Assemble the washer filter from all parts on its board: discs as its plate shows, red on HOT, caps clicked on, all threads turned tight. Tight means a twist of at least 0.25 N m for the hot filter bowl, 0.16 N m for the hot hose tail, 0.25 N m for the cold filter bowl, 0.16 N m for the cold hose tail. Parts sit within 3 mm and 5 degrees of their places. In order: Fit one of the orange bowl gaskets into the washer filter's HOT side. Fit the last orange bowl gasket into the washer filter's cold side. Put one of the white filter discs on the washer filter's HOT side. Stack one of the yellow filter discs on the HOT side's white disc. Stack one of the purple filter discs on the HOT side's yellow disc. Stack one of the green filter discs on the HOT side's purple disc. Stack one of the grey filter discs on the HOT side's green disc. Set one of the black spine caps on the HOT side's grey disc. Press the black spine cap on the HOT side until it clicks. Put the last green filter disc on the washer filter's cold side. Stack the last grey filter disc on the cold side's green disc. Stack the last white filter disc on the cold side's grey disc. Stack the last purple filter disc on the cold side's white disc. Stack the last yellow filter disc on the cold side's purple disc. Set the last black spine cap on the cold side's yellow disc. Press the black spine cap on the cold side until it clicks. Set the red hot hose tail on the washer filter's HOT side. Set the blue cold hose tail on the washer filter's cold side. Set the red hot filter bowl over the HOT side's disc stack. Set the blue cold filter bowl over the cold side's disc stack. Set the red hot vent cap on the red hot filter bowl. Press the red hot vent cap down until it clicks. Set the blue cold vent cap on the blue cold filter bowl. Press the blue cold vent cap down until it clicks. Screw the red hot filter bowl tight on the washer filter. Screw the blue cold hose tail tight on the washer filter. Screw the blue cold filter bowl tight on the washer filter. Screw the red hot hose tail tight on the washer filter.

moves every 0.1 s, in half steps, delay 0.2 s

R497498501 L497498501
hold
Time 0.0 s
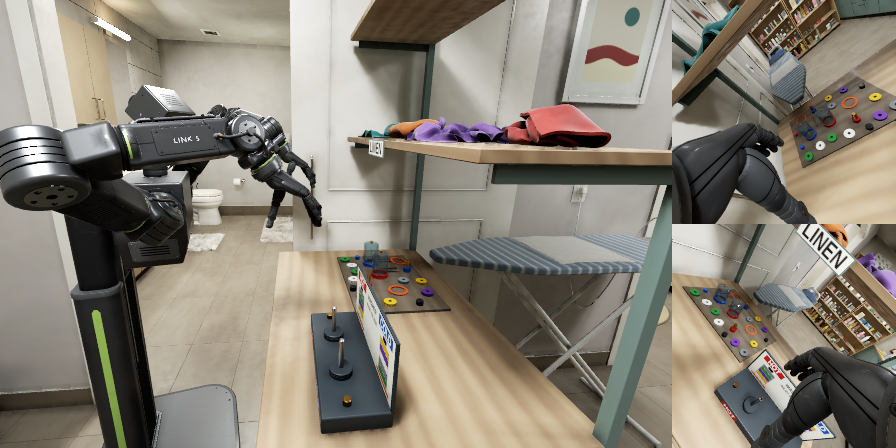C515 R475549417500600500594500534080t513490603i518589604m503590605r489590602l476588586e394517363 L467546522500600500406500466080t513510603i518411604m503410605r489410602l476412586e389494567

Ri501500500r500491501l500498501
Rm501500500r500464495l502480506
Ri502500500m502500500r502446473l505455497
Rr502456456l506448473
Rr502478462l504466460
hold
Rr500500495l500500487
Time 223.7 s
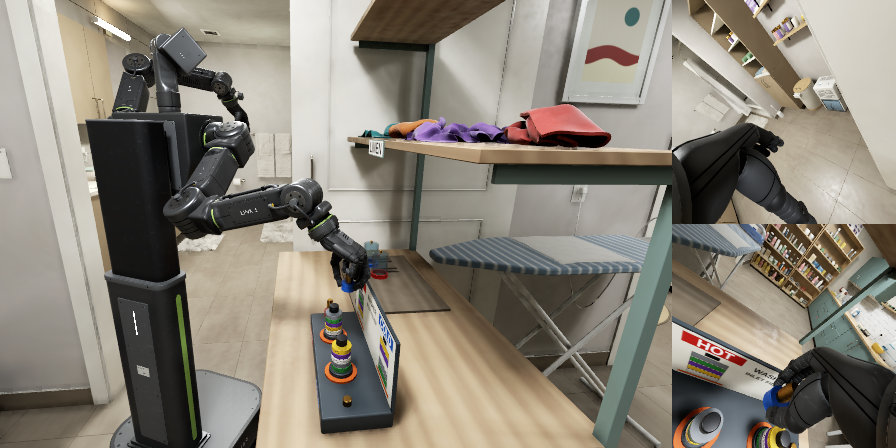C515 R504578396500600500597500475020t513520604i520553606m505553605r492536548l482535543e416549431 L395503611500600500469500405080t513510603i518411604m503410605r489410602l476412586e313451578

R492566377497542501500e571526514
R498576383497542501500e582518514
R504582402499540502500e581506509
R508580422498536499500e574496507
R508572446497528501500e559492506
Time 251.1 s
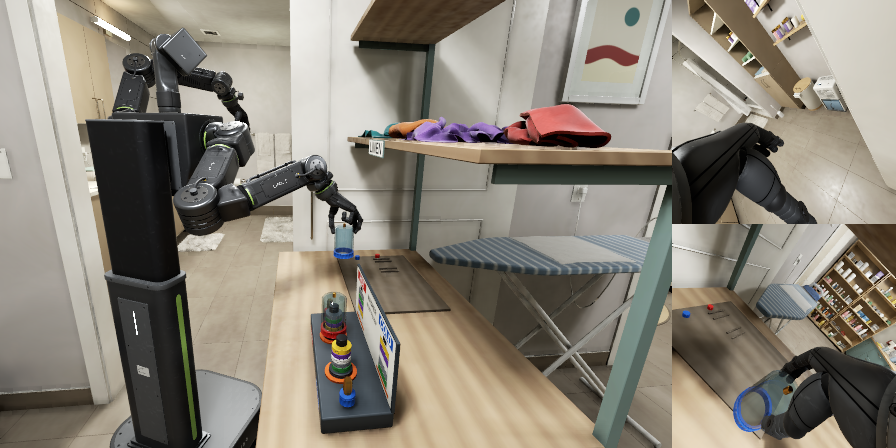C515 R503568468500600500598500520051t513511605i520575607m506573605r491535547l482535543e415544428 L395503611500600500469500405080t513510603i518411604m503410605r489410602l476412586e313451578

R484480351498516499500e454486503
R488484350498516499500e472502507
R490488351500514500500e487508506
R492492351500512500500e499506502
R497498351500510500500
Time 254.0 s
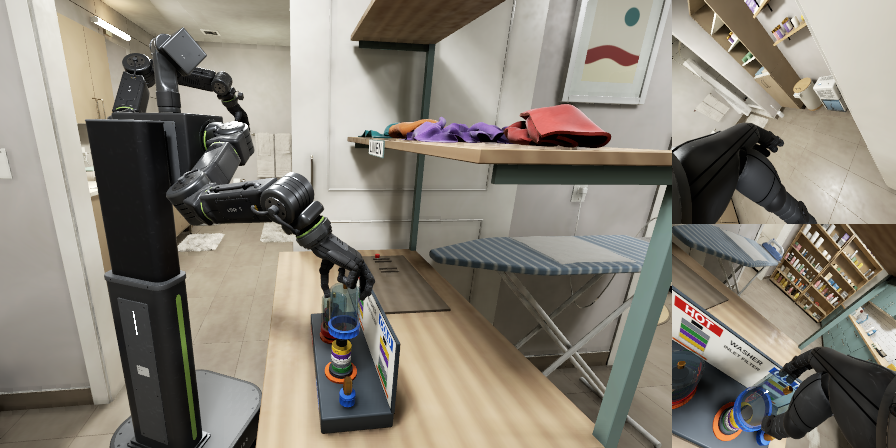C515 R502573384500600500600500500051t513511605i520575607m506573605r491535547l482535543e420539425 L396502611500600500469500405080t513510603i518411604m503410605r489410602l476412586e313451578

R490520503
R490530503
R495532502e503524510
R497532501e509528511
R497534501e510530514
R497540501e510528514
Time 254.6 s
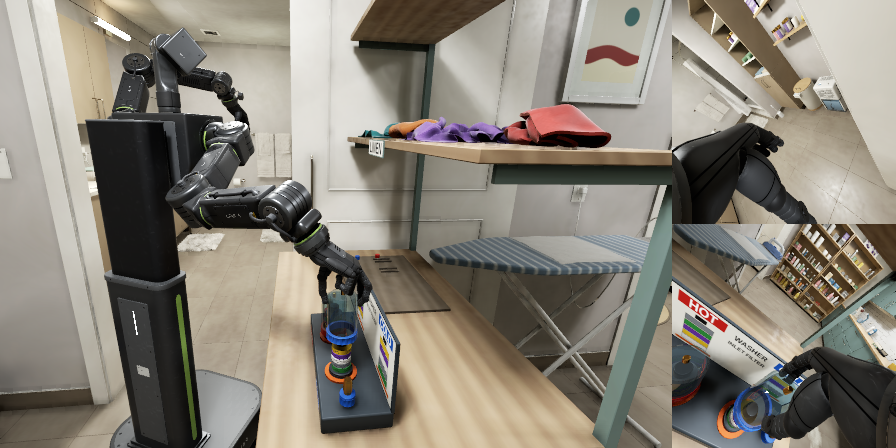C515 R501577384500600500600500500051t513511605i520575607m506573605r491535547l482535543e420542427 L395503611500600500469500405080t513510603i518411604m503410605r489410602l476412586e313451578

R497546501
R498550499
R497550501
R497544501
R497536501
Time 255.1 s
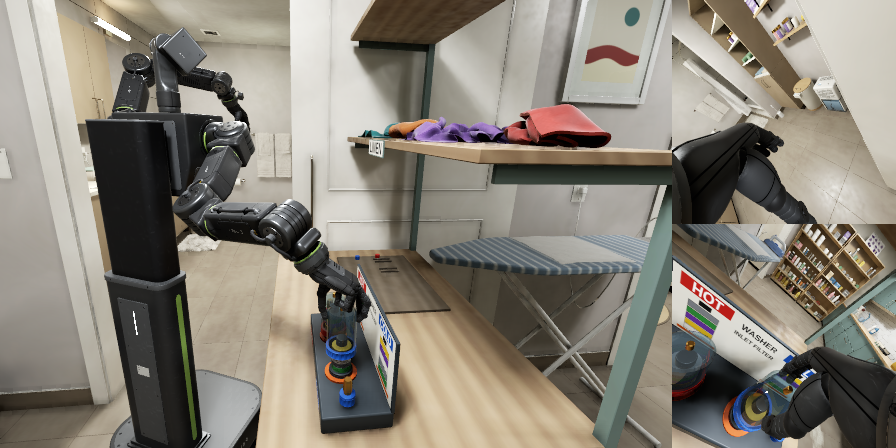C515 R501586384500600500600500500051t513511605i520575607m506573605r491535547l482535543e422547429 L396502611500600500469500405080t513510603i518411604m503410605r489410602l476412586e313451578

R498524499
R497516501500502500500
R499510502500514500500e498518512
R499504502500532500500e492530518
R499500502500558500500e491550533
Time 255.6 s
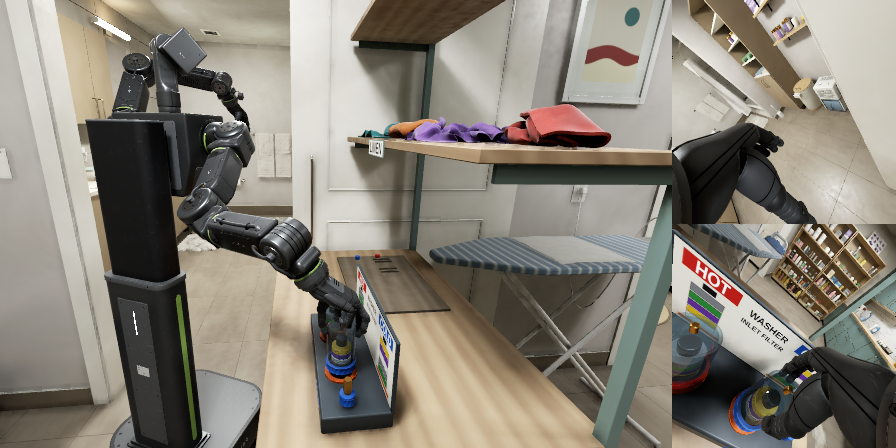C515 R501593384500600500600500499051t513511605i520575607m506573605r491535547l482535543e423550431 L396502611500600500469500405080t513510603i518411604m503410605r489410602l476412586e313451578

R497498503500580500500e490558541
R497498503500594500500t502519497m499483497r500501499l500501500
R497498501498596499500
R497498501498572499500
R497498501498542499500
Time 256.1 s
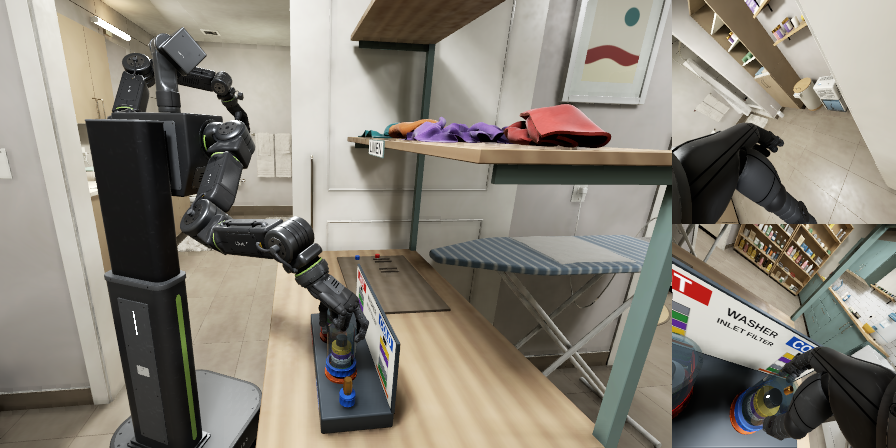C515 R501593384500600501590500457051t511511604i520575607m505574605r491536547l482535543e421559438 L396502611500600500469500405080t513510603i518411604m503410605r489410602l476412586e313451578

hold
hold
hold
hold
Rt501509499i500499500m500491499
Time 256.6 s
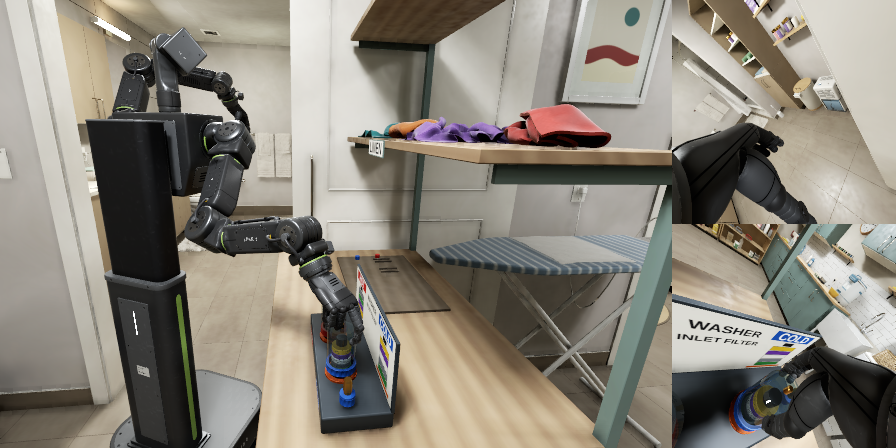C515 R501593384500600500577500436052t512510605i520576607m505575605r491536547l482536543e421561439 L396503611500600500469500405080t513510603i518411604m503410605r489410602l476412586e313451578

Rt499500500i500499500m500499500
Rt500499500i500501500m500501500
Rt500498500i500502500m500501500
R497488501t500498500i500503500m500502500
R499474502t500497500i500503500m500502500
R500452506500496500500t500497500m500504500
R504432514500490500500t500496500m500502500r500499501l500499501
R512418538500480500500t500493500i500502499l500500502
R520412564500470500500r500498505l500499503e501484485
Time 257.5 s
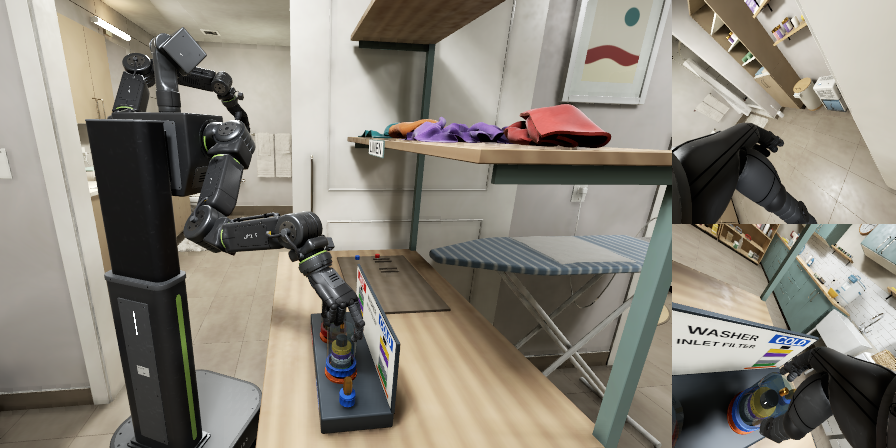C515 R501589384500600500577500436060t513507605i520580607m505579605r491536547l482535543e421560438 L396503611500600500469500405080t513510603i518411604m503410605r489410602l476412586e313451578

R531430595500462500500r500499504l501498505e494484487
R535452618502456501500i500500499l501499503e491486489
R538478634502456501500i500498499r500500502l500500502e485484488
R538498640502458501500i500497500r500500502l500500501e488488492
R536512641502460501500i500498500e496500499
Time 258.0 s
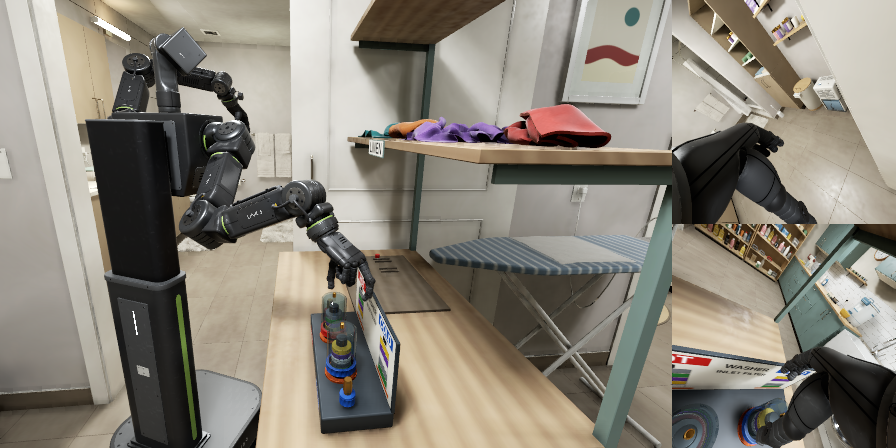C515 R506575400500600499589500455067t512500605i520581606m505579605r491534552l482534548e420556435 L395503611500600500469500405080t513510603i518411604m503410605r489410602l476412586e313451578

R535520643503462499500r500500502l500500501
R535524643503466499500e513510506
R535526643503468499500r500500502e516502501
R534530641502470501500l501500501
R532532640502472501500
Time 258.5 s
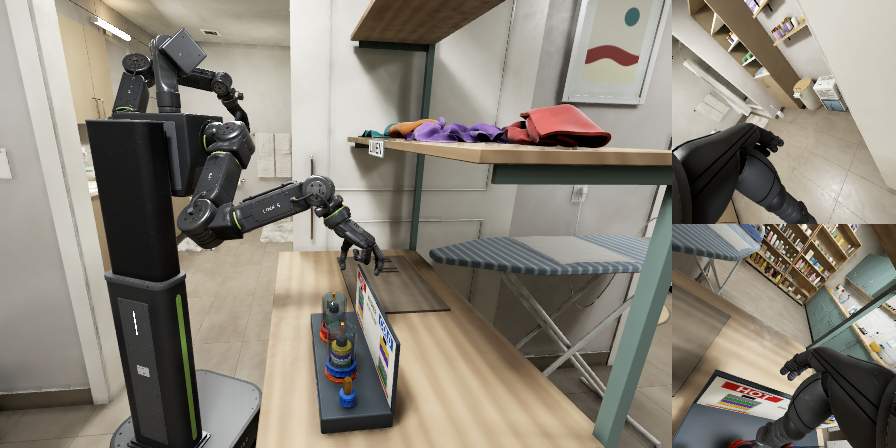C515 R514578428500600499598500479066t512500605i520578606m505579605r491534554l481534549e420557435 L395503611500600500469500405080t513510603i518411604m503410605r489410602l476412586e313451578

R532532640503474499500e540512512
R531532642503474499500l500499500e544506507
R530532639503476499500e551506511
R528534639502476501500l500499500
R528534639502478501500
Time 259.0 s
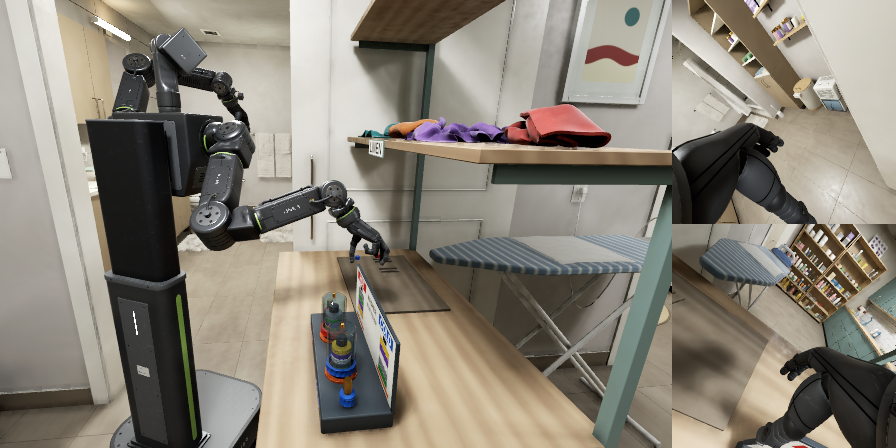C515 R521585458500600499600500499066t512500605i520578606m505579605r491534555l482533550e428558437 L396503611500600500469500405080t513510603i518411604m503410605r489410602l476412586e313451578

R528534639500478500500
R530532639501480498500e571516533
R528534639501480498500e577504529
R526534638501480498500e579504534
R527534636502482501500e579510548
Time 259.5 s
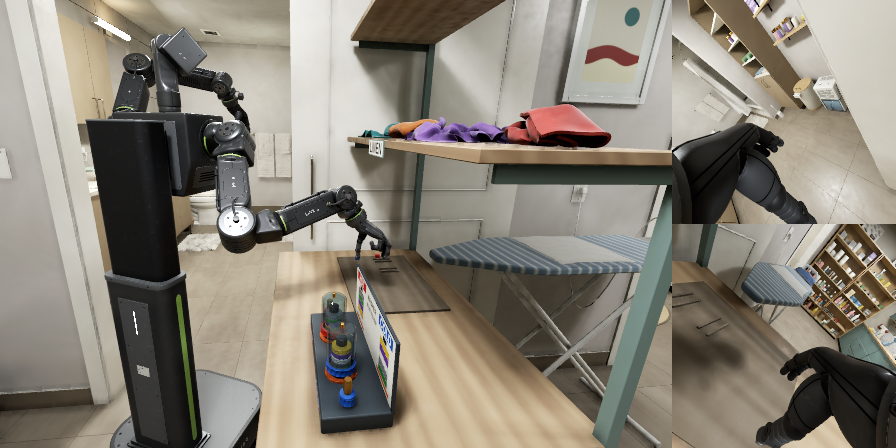C515 R527592483500600499599500512066t512500605i520578606m505579605r491534555l482533550e442562443 L396503611500600500469500405080t513510603i518411604m503410605r489410602l476412586e313451578

R527534636502482501500e576516560
R527534636503482499500
R526534638501482498500
R524534638501482498500
R524534638500482500500
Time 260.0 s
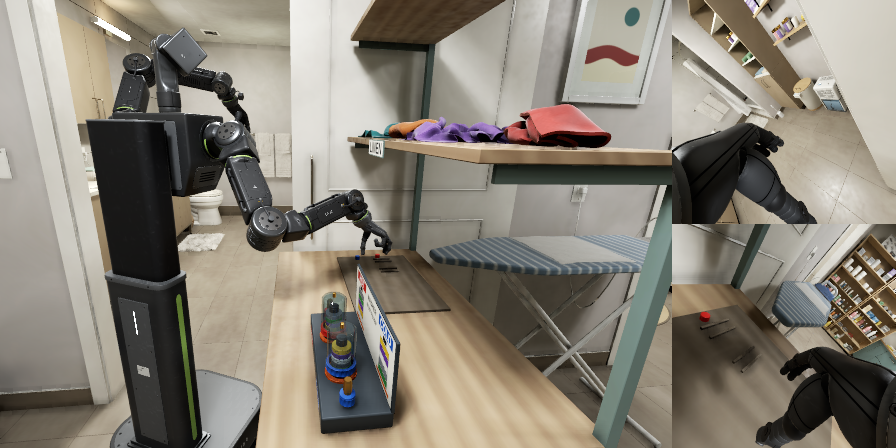C515 R532599511500600500597501525066t512500605i520578606m505579605r491534555l482533550e457565455 L396503611500600500469500405080t513510603i518411604m503410605r489410602l476412586e313451578

R525536636502482501500
R528536634503482499500
R526536632503480499500
R523532618501480498500
R518528601501482498500
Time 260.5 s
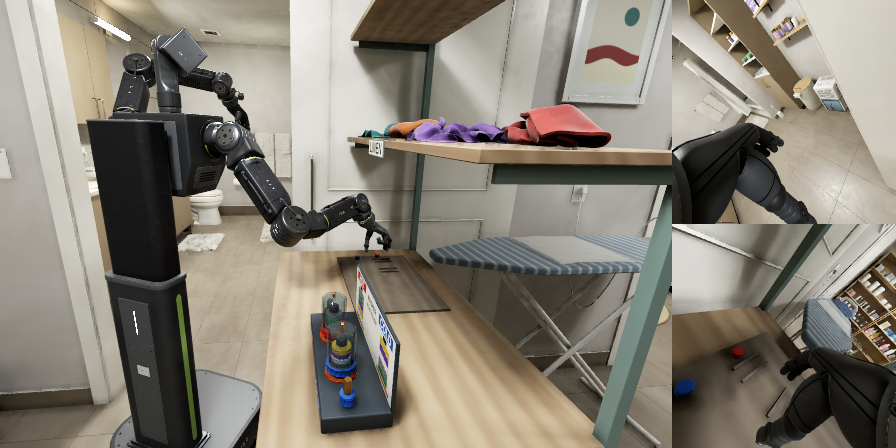C515 R538607539499600500593501537066t512500605i520578606m505579605r491534555l482533550e469567474 L396503611500600500469500405080t513510603i518411604m503410605r489410602l476412586e313451578

R512522574501484498500
R508516549503486499500
R503510527502488501500
R500504513
hold
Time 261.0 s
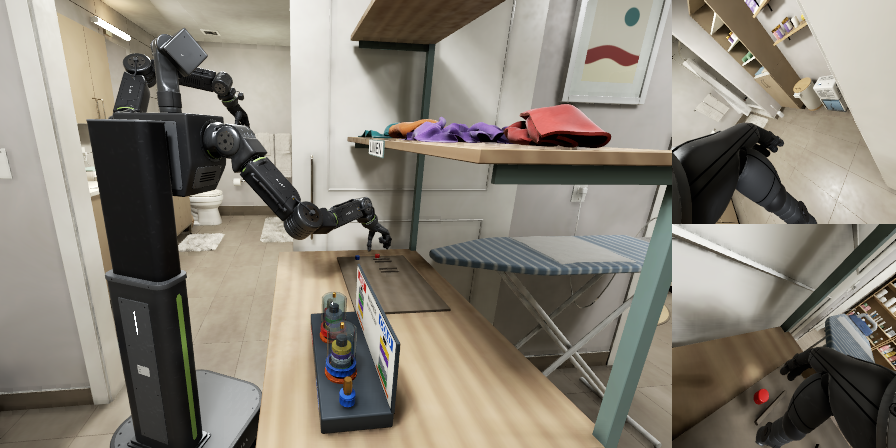C515 R542612556500600499588500547066t512500605i520578606m505579605r491534555l482533550e474566486 L396503612500600500469500405080t513510603i518411604m503410605r489410602l476412586e313451578

hold
hold
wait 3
R497498497
R498498495
hold
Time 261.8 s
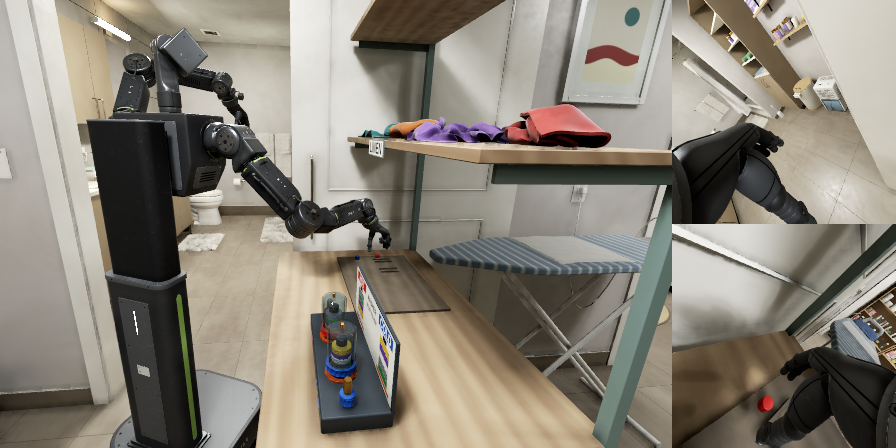C515 R542613557500600500587500550066t512500605i520578606m505579605r491534555l482533550e474566487 L396503611500600500469500405080t513510603i518411604m503410605r489410602l476412586e313451578

hold
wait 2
R498500499t500505500i500496500m500495500
Rt500511500i500490500m500489500
R498502499t500511500i500489500m500488500
R498504499t500511500i500489500m500488500
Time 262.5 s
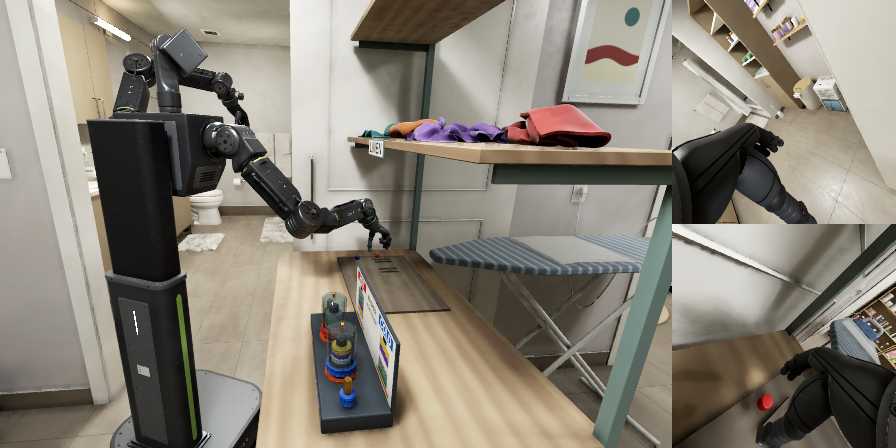C515 R542613557500600500587500550057t513504605i520574606m505575605r491534555l482533550e474566487 L396503611500600500469500405080t513510603i518411604m503410605r489410602l476412586e313451578

R498514499t500509500m500495500
R498524499t500503500i500495500m500495500
R496530499t500503500i500496500m500496500
R496530499t500500499i500498500m500499500
R496524499t500508499i499495499m500496499r500500499
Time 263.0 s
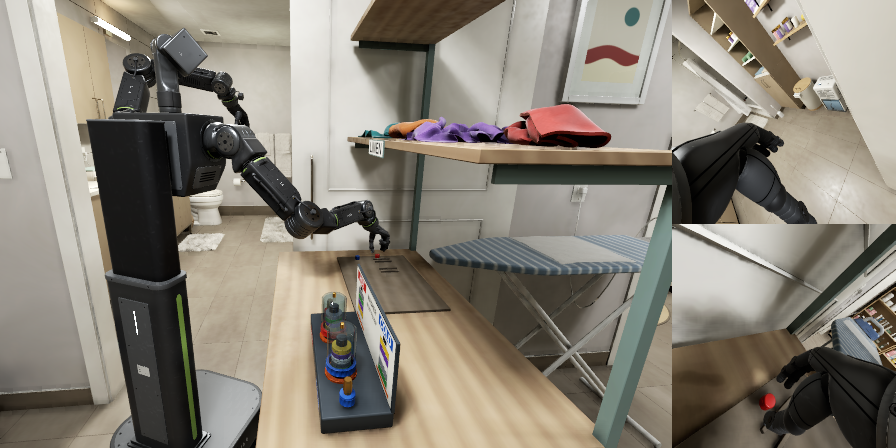C515 R542616557500600500587500550035t513515605i520563606m505563605r491534555l482533550e473567488 L396503611500600500469500405080t513510603i518411604m503410605r489410602l476412586e313451578

R498518499t500501500i500499500m500499500r500499500
R498510499t500507499i500496499m500495499r500500499
Rt500498500i500502500m500501500r500500501
Rm500501500
hold
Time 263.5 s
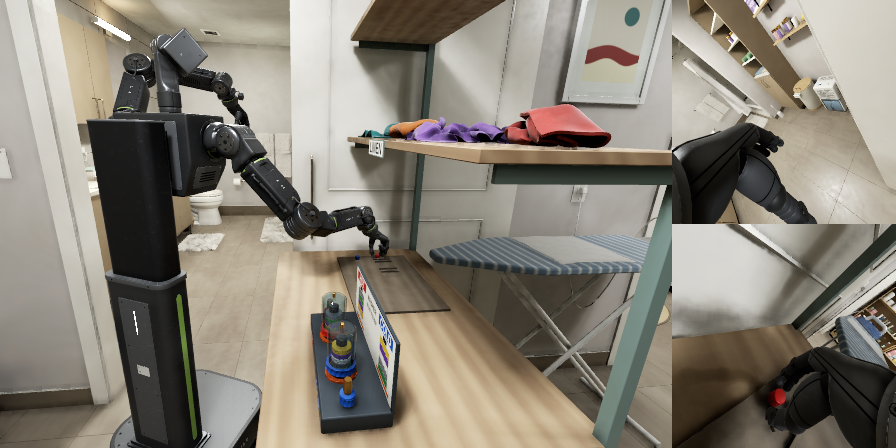C515 R542620557500600500587500550025t513521604i520558605m505559605r492534555l482533550e472568489 L396503611500600500469500405080t513510603i518411604m503410605r489410602l476412586e313451578

hold
hold
Rt500505500i500495500m500495500
R499498497501498498500t500510500i500489500m500490500
Rt500504500i500499500m500498500r500500499
Rt500499500i500499500m500499500
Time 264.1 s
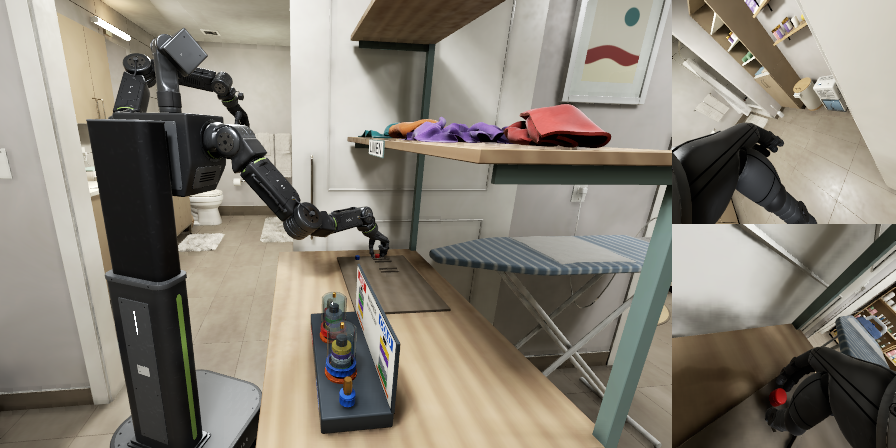C515 R542621557500600500587500550022t513522604i520556605m505556605r492534556l482533550e472568489 L396503611500600500469500405080t513510603i518411604m503410605r489410602l476412586e313451578

Rt500502500i500496500m500496500
Ri500495500m500495500
Ri500495500m500495500
Rt500504500m500498500
R496492499t500505499i500497499m500497499
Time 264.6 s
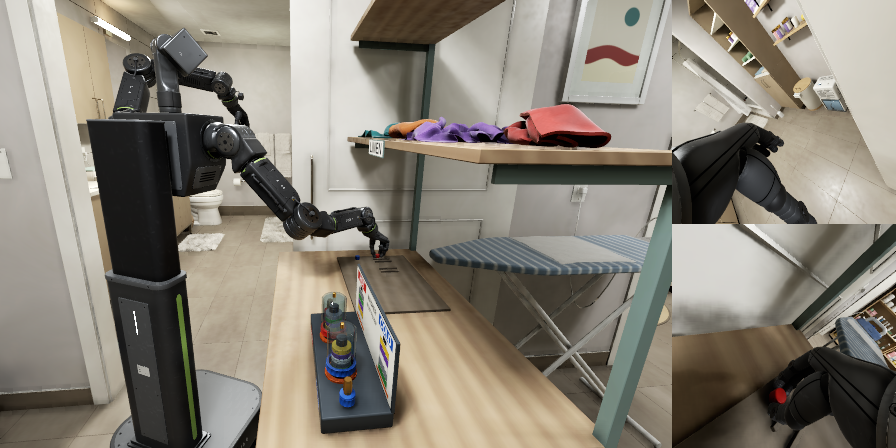C515 R542621557500600500586500550014t513525604i520552606m505551605r492534555l482533550e472568488 L396503611500600500469500405080t513510603i518411604m503410605r489410602l476412586e313451578

R495484496500502500500t501512496i499494497m500494497r500500498l501501498
R491472484t502517494i499491497m499492496
R484462467r500500497
R473456444500502500500i498491497m499492496l500500498
R461454417r500500498
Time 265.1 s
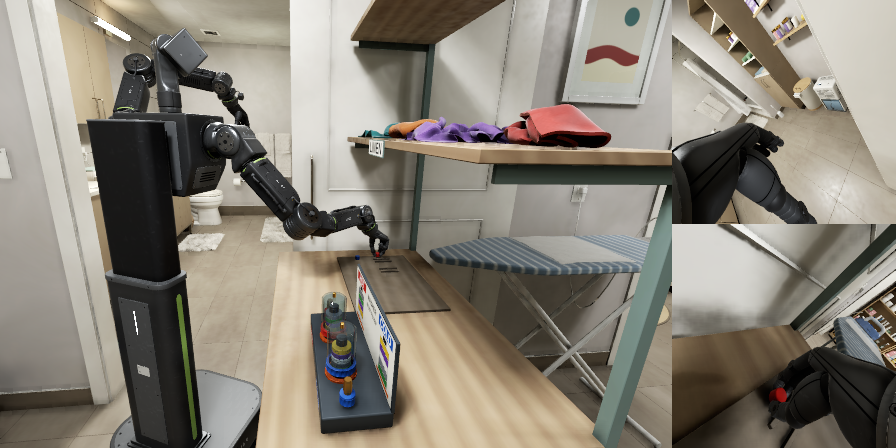C515 R541617555500600500587500550010t513527604i520550605m505550605r492534553l482533548e472568485 L396503612500600500469500405080t513510603i518411604m503410605r489410602l476412586e313451578

R451454396500504500500m500492497r500500498l500500498
R444456381r500500498l500500498
R442458374499506502500
R439462371499506502500r500500498l500501498e434476384
R440462369499506502500
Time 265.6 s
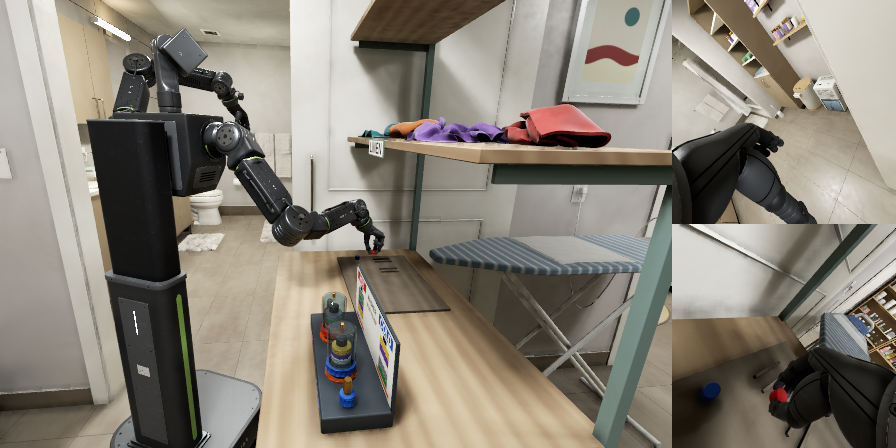C515 R532609535501600500588499548010t513527604i519550605m505550605r492534550l482533545e464566465 L396503611500600500469500405080t513510603i518411604m503410605r489410602l476412586e313451578

R440464367500508500500
R443464366500508500500t501516495r500501499l500501499
R443464366498510499500
R445462367497510501500e396470428
R445462367499510502500t501515495i499492498m500493497r500501499e387482446
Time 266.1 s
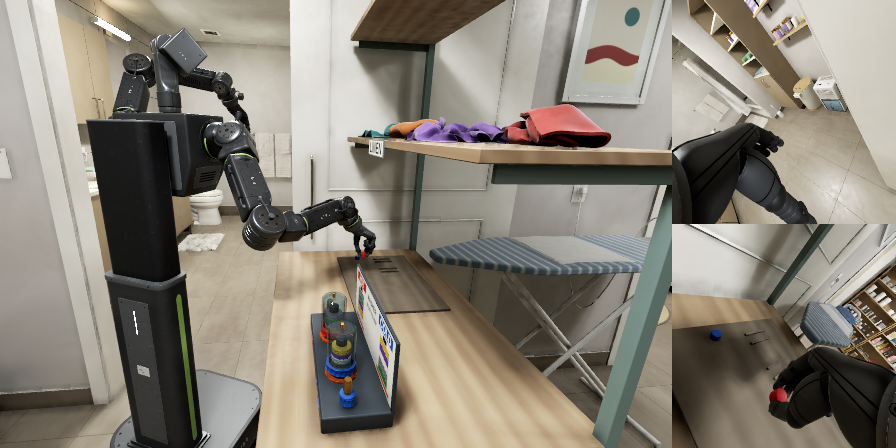C515 R521602510501600501590499543010t512527604i519550605m505550605r492534548l482535543e448560444 L396503611500600500469500405080t513510603i518411604m503410605r489410602l476412586e313451578

R445464365499512502500t501514495i499493498e378494466
R446466363500512500500t501513496m500494497e381488470
R448464362500514500500t502511497i499494498r500501499e390476470
R451464360500514500500t502510497m500495498e396478481
R455462362500516500500t502509497i499495498e404488496
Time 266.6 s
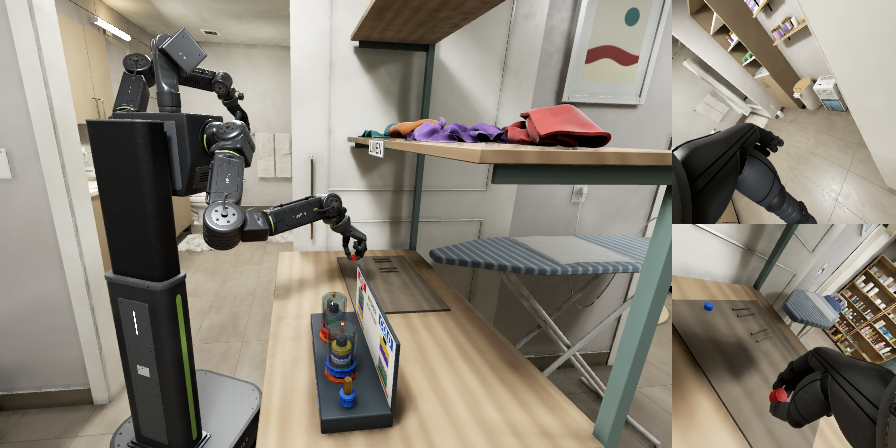C515 R511595483500600501593500536010t512527604i520550605m505550605r492535547l482535543e425557436 L396503611500600500469500405080t513510603i518411604m503410605r489410602l476412586e313451578

R457464362498516499500m500496498e413494506
R459466363497518501500t501509497e425494508
R461466362497518501500t502511497m500495498e437488504
R464466360499520502500t502514495i499493498m500493497e451484500
R469466358500520500500t502516495m500492497e463492502
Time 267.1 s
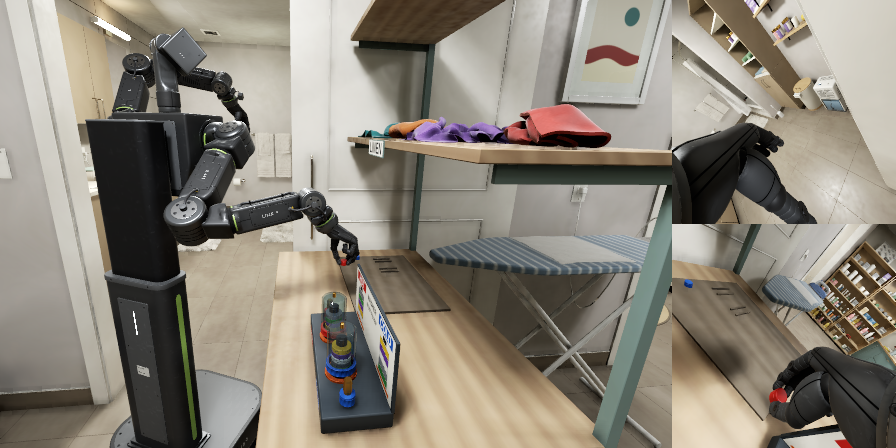C515 R503587456500600500597500525010t512527604i520550605m505550605r492536547l482535543e408555435 L395503611500600500469500405080t513510603i518411604m503410605r489410602l476412586e313451578

R475466358500520500500t502517494i498491497e483512513
R479468359500522500500t502516495e505530521
R484474368498522499500t502514496e524538523
R489480384500522500500t502513496i499492497e526522509
R496488408498518499500t502511496i499493497m500494497e518496491
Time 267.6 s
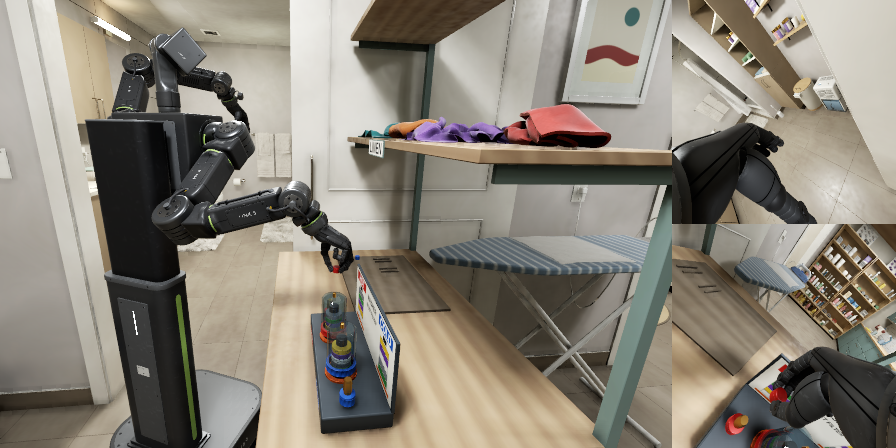C515 R498581428500600501599500511009t512528604i520550605m505550605r492536547l482535543e405557438 L395502611500600500469500405080t513510603i518411604m503410605r489410602l476412586e313451578

R501492430499516502500t502510497i499494498m500495498e508478482
R501496454497512501500t502509497i498495498e502476482
R501496473t503510497
R500498487498506499500t502511497
Rt502512496i499494498
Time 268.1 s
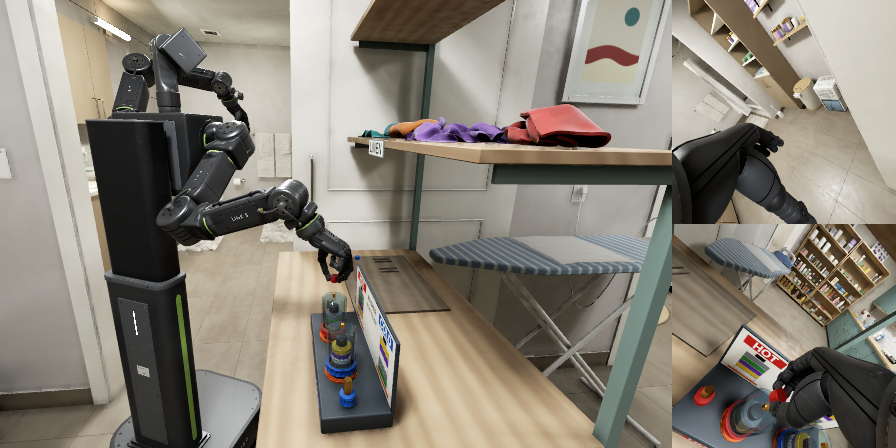C515 R498579414500600500600500501010t512527604i520550605m505550605r492536547l482535543e408555435 L395502611500600500469500405080t513510603i518411604m503410605r489410602l476412586e313451578

Rt502514496i499493498m500494498
hold
Ri499492498m500493497
Rt501512496m500494497
Rt501509497i499493498
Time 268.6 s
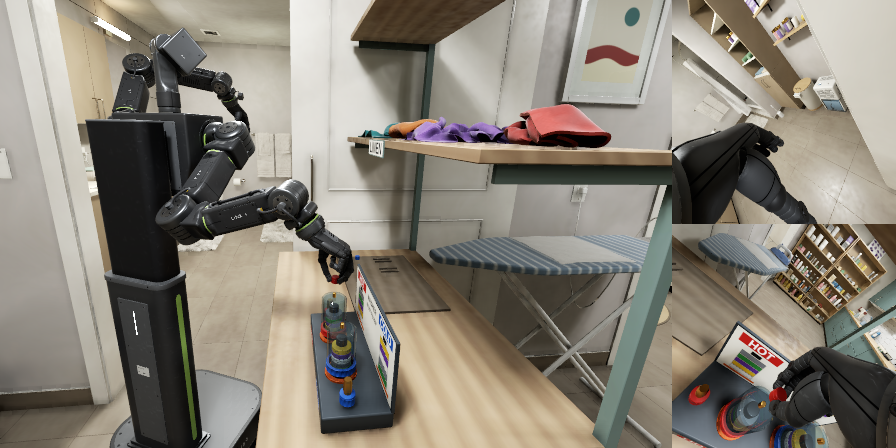C515 R498579413500600500600500500009t513528604i520550606m505550605r492536547l482535543e408554435 L395503611500600500469500405080t513510603i518411604m503410605r489410602l476412586e313451578

Rt501507498i498494498m500496498
R499500502t501506498i498495498
Ri499496498m500498499r500500501
Rt501506498l501499501
Rt501510497m500497498
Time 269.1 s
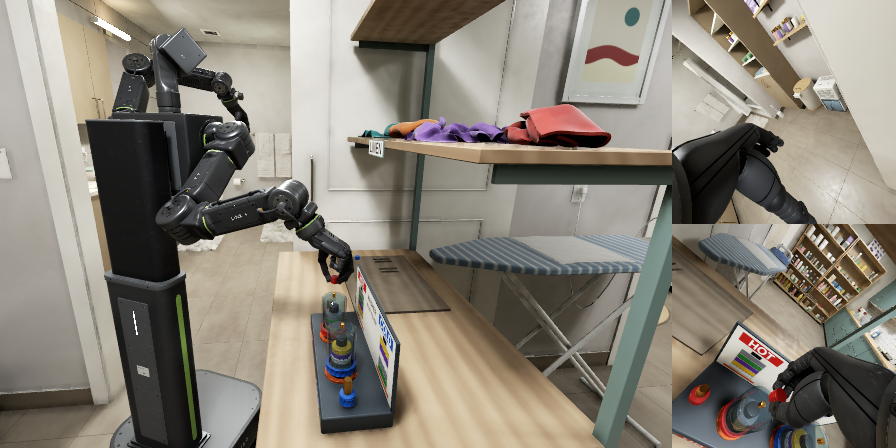C515 R498579413500600500600500500011t512526604i520550605m505550605r492536547l482535543e408554435 L395503611500600500469500405080t513510603i518411604m503410605r489410602l476412586e313451578

R497500501t502514496i498493498m500494498
Rt502517494i498491497m500492497l500501499
Rr499500499
R498502499t502515495
R498512499t502513496m500493497
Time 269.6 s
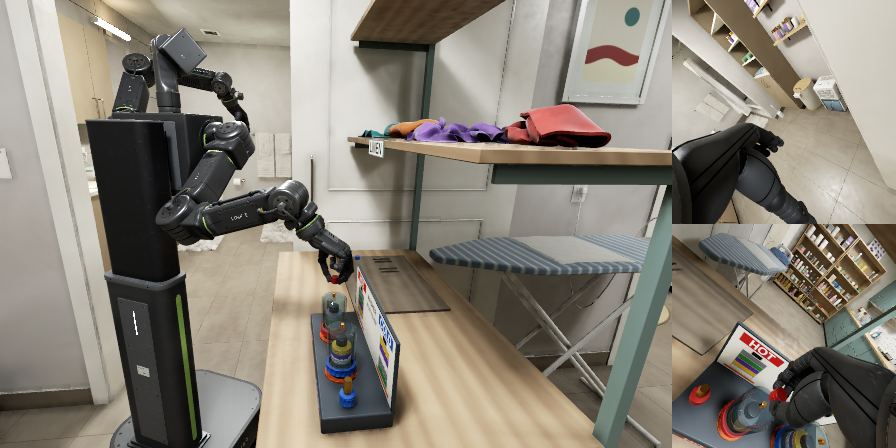C515 R498579413500600500600500500009t513528604i520550605m505550605r492536548l482535543e407555436 L395503611500600500469500405080t513510603i518411604m503410605r489410602l476412586e313451578

R498526499t502512496i498492497
R498530499t502511496m500494497
R498530499t501510497i499494498m500495498e505522517
R498524499t501510497i499494498
R498522499t501512497m500495498
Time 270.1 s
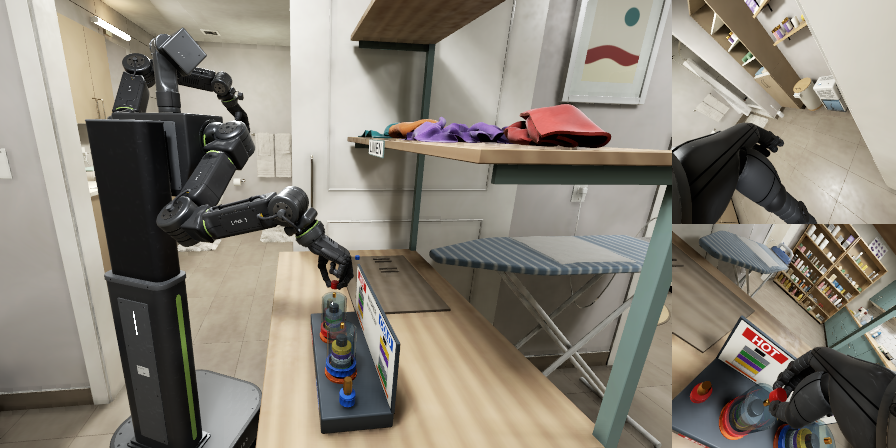C515 R498584413500600500600500500010t513527604i520550605m505549605r491536547l482535543e407556437 L395502611500600500469500405080t513510603i518411604m503410605r489410602l476412586e313451578

R498520499i498493498e504516512
R497518501e506518513
Rt502510497i498494498e507516511
Rt502509497m500496498
Rt502507498i499495499m500497499
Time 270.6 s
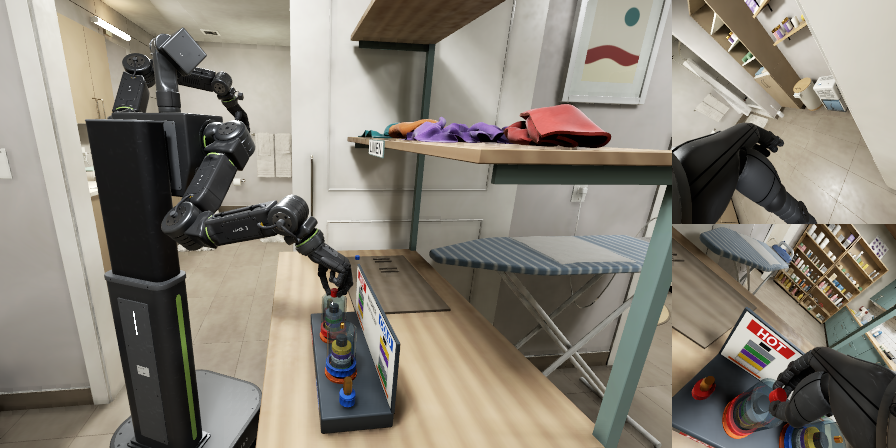C515 R498588413500600500600500500010t512527604i520550605m505550605r491536547l482535543e408560440 L395503611500600500469500405080t513510603i518411604m503410605r489410602l476412586e313451578

Rt501506498i500496499
R498502499t501507498r500500501l500499501
hold
Rt501504499i499498499m500498499
R500502500500498500500t500500501i499500500m500501500r500500499l500501499
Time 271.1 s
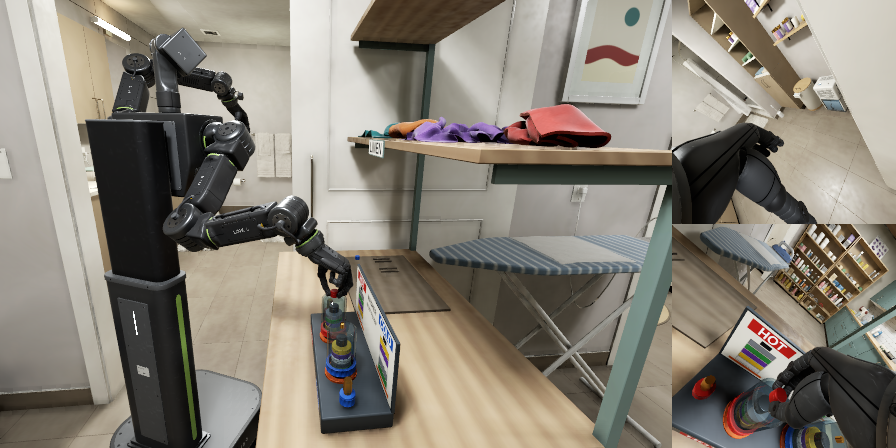C515 R498588413500600500600500500010t513527604i520550606m505550605r491536548l481535543e409561440 L395503611500600500469500405080t513510603i518411604m503410605r489410602l476412586e313451578

Rt500499500i499501500l500501499
Rt500498500i500502500m500502500
R498494499t500498499i500503500m500503500
R498482499t500497500i500503500m500503500
R500470500500502500500t500493500i500509500m500508500r500500502l500500501
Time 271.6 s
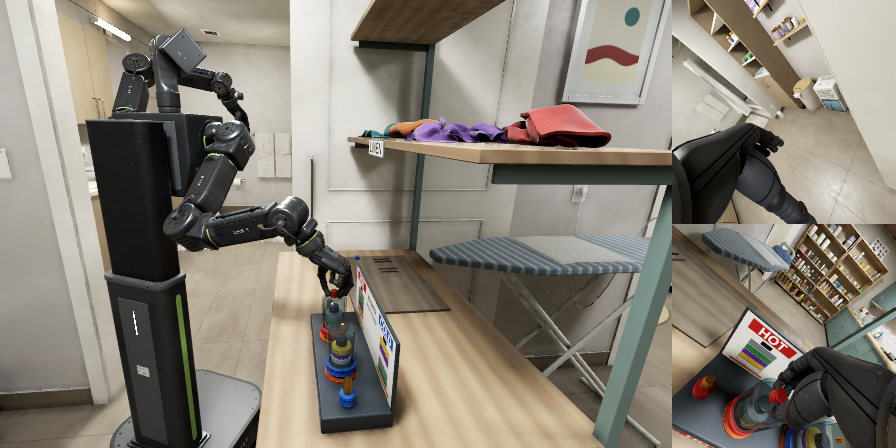C515 R498588413500600500600500500015t512524604i520552606m505552605r491536547l481535543e409561440 L395503611500600500469500405080t513510603i518411604m503410605r489410602l476412586e313451578

R504466499t500495500i500507500r500499503l501498503
R515472499t500497500r501497504l501498505
R531484496r500499505l501499503
R535496495
R527506497r500501503l500500501
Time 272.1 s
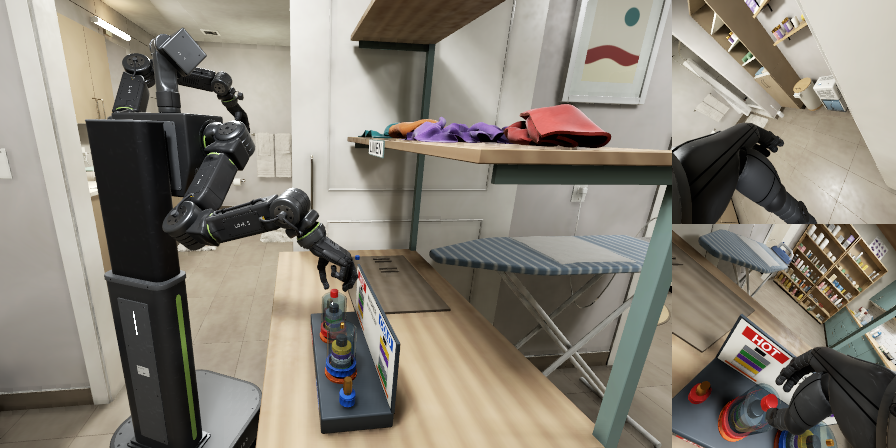C515 R500583413500600500600500500028t512519604i520560606m505560605r492533551l482533547e411558438 L395503611500600500469500405080t513510603i518411604m503410605r489410602l476412586e313451578

R513512498r500500502
R504516499r500500502l500500501
R500520500l500500501
R497526501l500500501
R498530499
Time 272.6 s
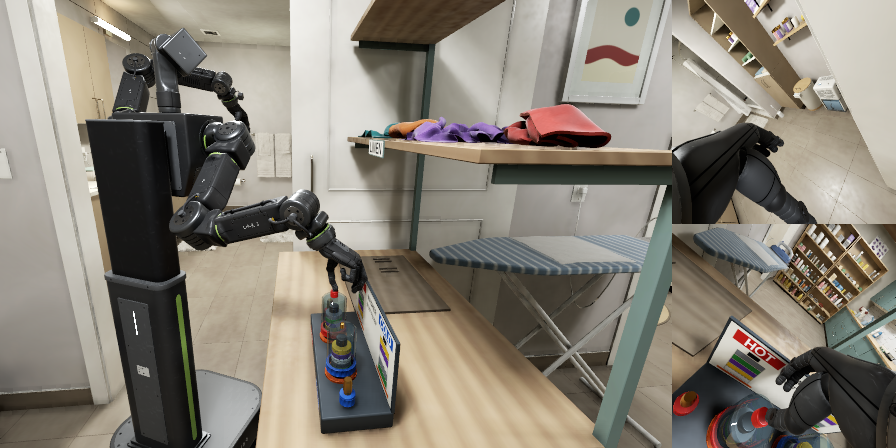C515 R503584413500600500600500500028t512519604i520560606m505560605r492534555l482534548e414558437 L395503611500600500469500405080t513510603i518411604m503410605r489410602l476412586e313451578

Rt501500501l501500501
R503526499
Rt502498502
Rt503497502
Rt503496502l500499501
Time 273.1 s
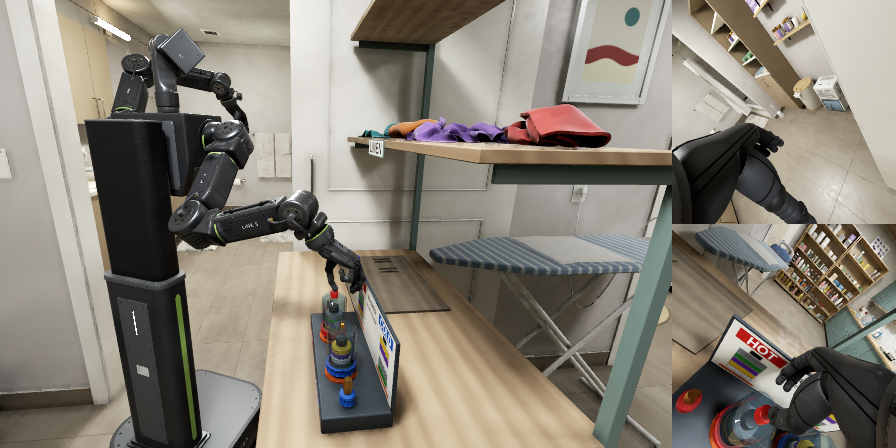C515 R503585413499600499600501500026t511521603i520560606m505560605r492534555l482533549e414558437 L394503612500600500469500405080t513510603i518411604m503410605r489410602l476412586e313451578

R503524499
R503512499t504496502
R501498498
R496492499
R487488500t505496501
R473490505
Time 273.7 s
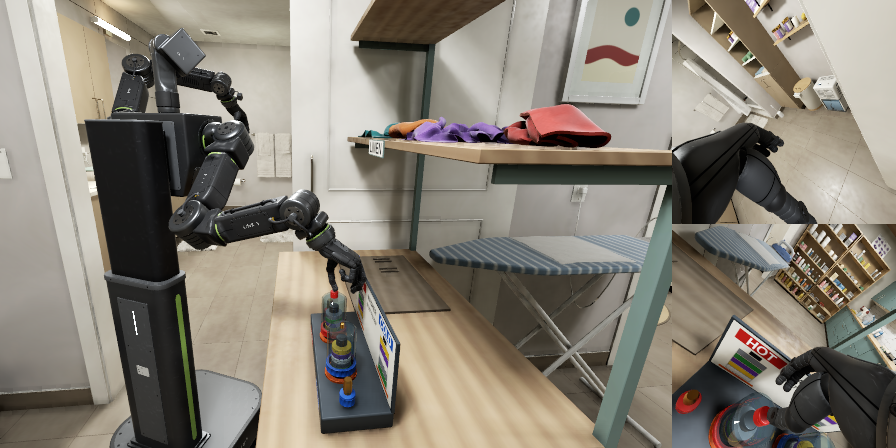C515 R503584413499600500600501500027t512520605i520560606m505560605r492534555l482533550e414558437 L395503611500600500469500405080t513510603i518411604m503410605r489410602l476412586e313451578

R461494508t500500499
R464508507t497502499
R477518505
R489526501
R498526499
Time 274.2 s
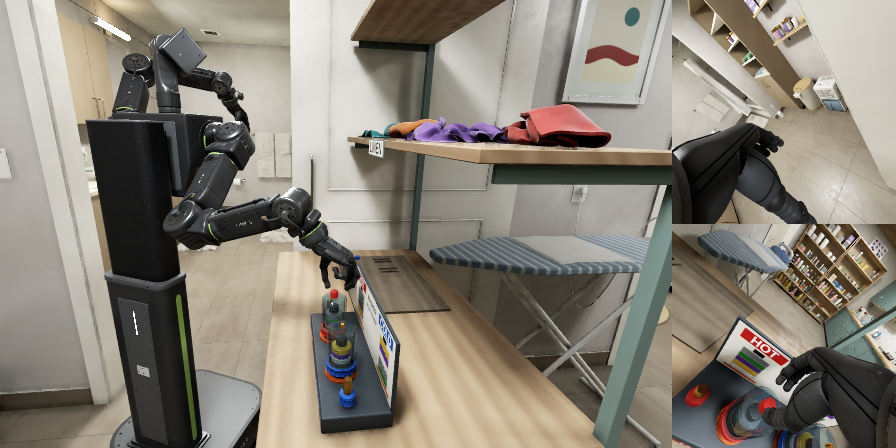C515 R498584413500600500600500500029t514518605i520560606m505560605r492534555l482533550e409559438 L395502611500600500469500405080t513510603i518411604m503410605r489410602l476412586e313451578

hold
hold
R497502501
hold
hold
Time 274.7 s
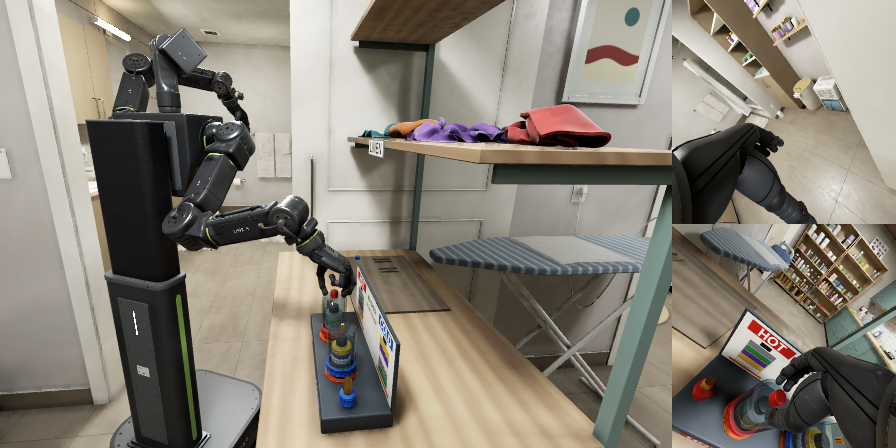C515 R498588413500600500600500500028t513519605i520560606m505560605r492534555l482533550e408560440 L395502611500600500469500405080t513510603i518411604m503410605r489410602l476412586e313451578

hold
R498500499500498500500t500506500i500494500m500495500
hold
Ri500493500m500495500
R498498499t500505500i500495500m500495500
R498494499t500502499i500498499m500499499
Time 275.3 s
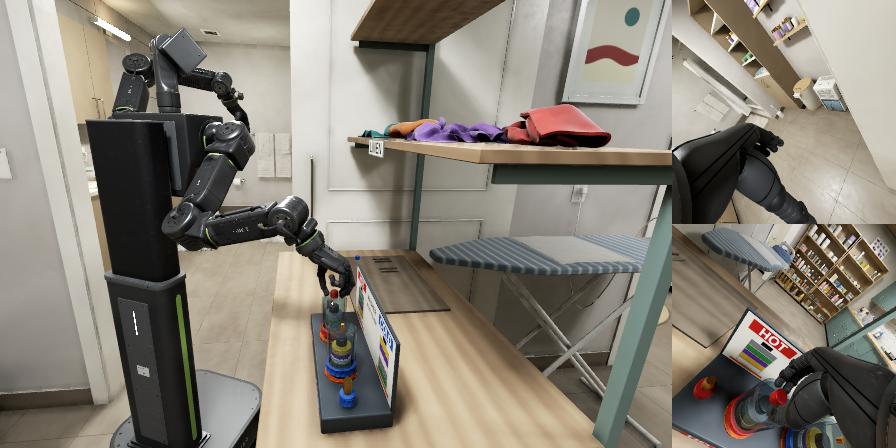C515 R498588413500600500600500500018t513524605i520554606m505555605r492534555l482533550e408560439 L395502611500600500469500405080t513510603i518411604m503410605r489410602l476412586e313451578

R500490500t500507498i500496499m500497499r500500498l500501498
R500480500t500502500i500498500m500499500r500499500l501500500e504498499
R500472500t500505499i500496500m500497500r500500499l500500499
R499474502t500506499i499496499r500500498l500500498
R497484501t500506498m500497499l500500498
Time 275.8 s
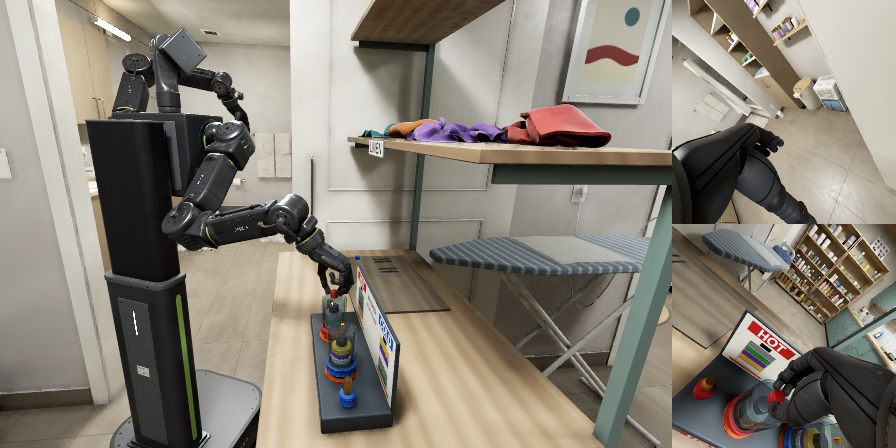C515 R498586413500600500600500500012t513526605i520551606m505552605r492533555l482533549e409559439 L395502611500600500469500405080t513510603i518411604m503410605r489410602l476412586e313451578

Rt500499500i500502500m500500501r500500501l500500501
R498496499t500497501m500500501
hold
Rr500500501
R500496500t500494500i500506500m500506499
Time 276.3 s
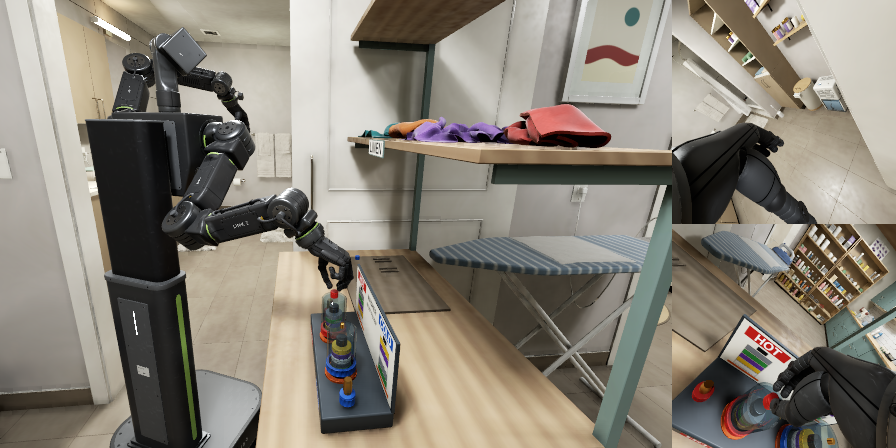C515 R498584413500600500600500500009t513528604i520550605m505550606r492534555l482533550e409559439 L395503611500600500469500405080t513510603i518411604m503410605r489410602l476412586e313451578

R500488500t500490500i500510500m500510500
R499482510500498500500
R497482528500494500500
R496490556500488500500m500502500e499520516
R497502583500482500500e504542537
R499512608502480501500e508556551
